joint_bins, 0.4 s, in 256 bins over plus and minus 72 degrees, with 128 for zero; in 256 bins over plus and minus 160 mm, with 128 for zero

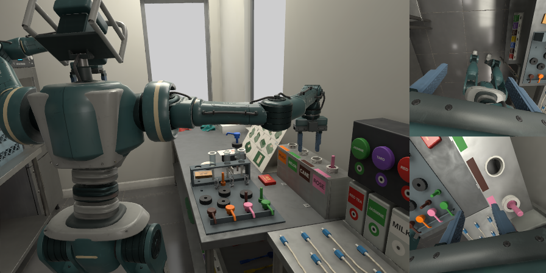R joints 104 100 -99 69 86 -94 -29, 266 -709 249, 0 -1 -100, -2 -100 1, 52. L joints 142 41 -102 112 134 -98 70, 322 144 488, 0 0 -100, 0 -100 0, 110. Torso joints 475. Base. Camera -722 -405 595, 96 9 -28, 8 -100 -5

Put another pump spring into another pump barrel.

121 129 122 165 131 140 156 120 128 128 128 127 128 128 128 255 127 128 128 128
